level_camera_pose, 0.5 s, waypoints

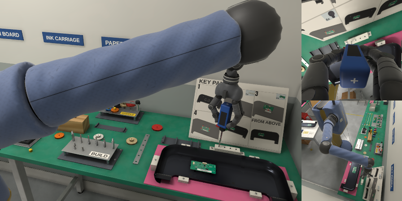R 329 520 850, 1 100 -2, 78 -2 -63, 36, tips 0 -28 176, 15 30 178, -15 30 178. Base. Camera 680, 1 45 89, 100 -2 0
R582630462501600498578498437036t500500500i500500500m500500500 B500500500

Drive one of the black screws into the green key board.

R582629462501600498578498437021t500526490i500476492m500477493
